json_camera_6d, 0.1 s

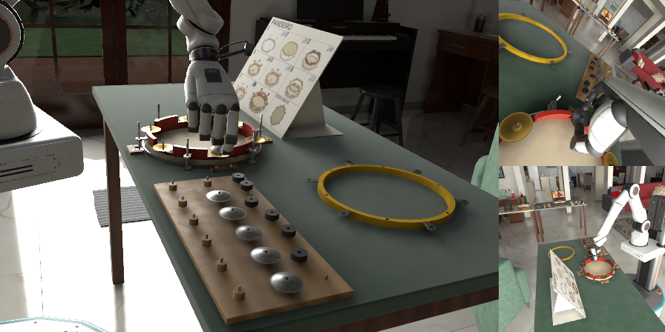R -66 -33 1097, -7 92 38, 30 38 -87, 21, tips 24 38 155, 24 96 156, 9 63 94, -15 59 84, -31 58 76. Base. Camera 426, 6 -92 -38
{"arm": {"position": [-0.066, -0.033, 1.097], "rotation": [0.951, -0.057, 0.305, 0.303, 0.383, -0.872], "gripper": 0.021, "thumb": [0.024, 0.038, 0.155], "index": [0.024, 0.096, 0.156], "middle": [0.009, 0.063, 0.094], "ring": [-0.015, 0.059, 0.084], "little": [-0.031, 0.058, 0.076]}, "base": [0.000, 0.000, 0.000]}

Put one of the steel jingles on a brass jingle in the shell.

{"arm": {"position": [-0.067, -0.029, 1.099], "rotation": [0.951, -0.057, 0.305, 0.303, 0.383, -0.873], "gripper": 0.017, "thumb": [0.025, 0.040, 0.154], "index": [0.025, 0.094, 0.156], "middle": [0.009, 0.063, 0.094], "ring": [-0.015, 0.060, 0.083], "little": [-0.030, 0.057, 0.077]}, "base": [0.000, 0.000, 0.000]}
